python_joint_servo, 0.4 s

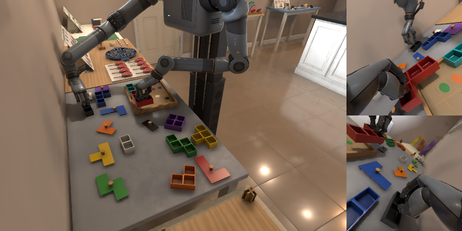R joints 39 39 -44 53 103 -63 -87, 589 -244 65, 2 9 -100, 15 99 9, 15, tips 16 31 123, 25 63 124, 6 63 124, -13 40 66. L joints -21 13 -54 112 -33 -54 39, 353 -18 106, 9 -3 -100, -95 31 -9, 0, tips 17 -40 123, 24 -56 125, 6 -56 124, -13 -42 57. Torso joints 889. Base. Camera 801 772 674, -50 -62 -61, -77 63 0
right.servo_j([0.678, 0.681, -0.764, 0.930, 1.800, -1.092, -1.512])
right.gripper.move(0.015)
right.move_thumb(0.016, 0.031, 0.123)
right.move_index(0.025, 0.063, 0.124)
right.move_middle(0.006, 0.063, 0.124)
right.move_ring(-0.013, 0.040, 0.066)
left.servo_j([-0.360, 0.219, -0.943, 1.949, -0.577, -0.937, 0.677])
left.gripper.move(0.000)
left.move_thumb(0.017, -0.040, 0.123)
left.move_index(0.024, -0.056, 0.125)
left.move_middle(0.006, -0.056, 0.124)
left.move_ring(-0.013, -0.042, 0.057)
torso.move(0.889)
base.move(0.000, 0.000, 0.000)

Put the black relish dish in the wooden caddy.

right.servo_j([0.675, 0.687, -0.765, 0.939, 1.798, -1.088, -1.508])
right.gripper.move(0.016)
right.move_thumb(0.016, 0.030, 0.123)
right.move_ring(-0.013, 0.040, 0.067)
left.servo_j([-0.283, 0.129, -1.236, 1.766, -0.819, -1.074, 1.005])
left.move_thumb(0.022, -0.069, 0.109)
left.move_index(0.023, -0.038, 0.117)
left.move_middle(0.006, -0.042, 0.116)
left.move_ring(-0.013, -0.043, 0.056)
